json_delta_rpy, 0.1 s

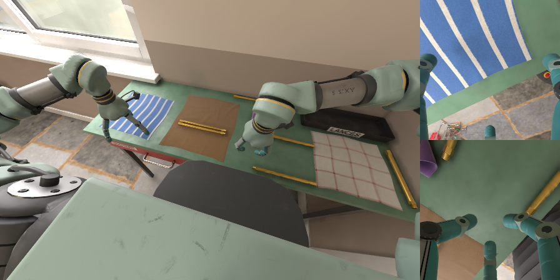R 387 -46 810, 16 0 -99, -99 -1 -16, 40, tips 0 -28 146, 24 14 147, -24 14 147. L 347 446 790, 0 0 -100, 0 -100 0, 142, tips 0 82 147, 71 -41 147, -71 -41 147. Base. Head 16 56. Camera 93 22 1245, 53 16 -83, 28 -96 0

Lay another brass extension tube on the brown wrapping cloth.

{"right": {"position": {"x": -5.9, "y": -14.9, "z": -1.3}, "rotation": {"roll": -0.2, "pitch": 1.1, "yaw": 0.0}, "grip": 0.29}}
